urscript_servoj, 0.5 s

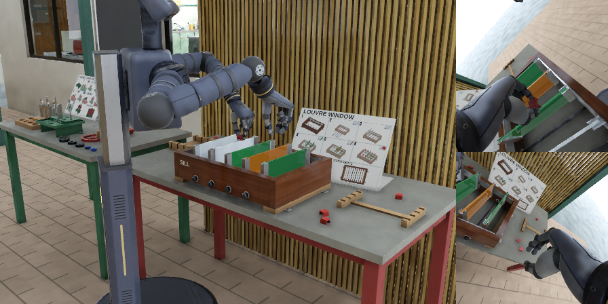R joints 102 114 -85 131 97 -69 0, 340 -420 331, 0 0 -100, 96 30 0, 20, tips 16 29 124, 24 64 126, 6 65 125, -10 40 66, -21 39 59. L joints 91 33 -102 127 63 -48 35, 375 -21 214, 0 0 -100, -35 94 0, 6, tips 15 -33 124, 15 -64 125, 7 -45 63, -10 -43 56, -22 -41 51. Torso joints 722. Base. Camera -256 -1725 683, 31 91 -28, 95 -32 -1
servoj([1.7883, 1.9961, -1.4917, 2.2846, 1.6861, -1.1957, 0.0008]) # right
rq_move(202) # right
set_thumb([0.016, 0.029, 0.124]) # right
set_index([0.024, 0.064, 0.126]) # right
set_middle([0.006, 0.065, 0.125]) # right
set_ring([-0.010, 0.040, 0.066]) # right
set_little([-0.021, 0.039, 0.059]) # right
servoj([1.5798, 0.5748, -1.7861, 2.2202, 1.0912, -0.8350, 0.6105]) # left
rq_move(238) # left
set_thumb([0.015, -0.033, 0.124]) # left
set_index([0.015, -0.064, 0.125]) # left
set_middle([0.007, -0.045, 0.063]) # left
set_ring([-0.010, -0.043, 0.056]) # left
set_little([-0.022, -0.041, 0.051]) # left
set_torso([0.722])
set_base([0.000, 0.000, 0.0000])

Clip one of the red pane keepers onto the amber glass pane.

servoj([1.7855, 1.9981, -1.4993, 2.2882, 1.6805, -1.1869, 0.0016]) # right
rq_move(201) # right
set_index([0.024, 0.065, 0.125]) # right
servoj([1.5012, 0.1882, -1.7422, 2.0650, 0.8978, -1.0173, 0.9776]) # left
rq_move(255) # left
set_thumb([0.018, -0.066, 0.108]) # left
set_index([0.022, -0.030, 0.108]) # left
set_little([-0.021, -0.041, 0.051]) # left
set_torso([0.725])
set_base([0.000, 0.000, -0.0003])
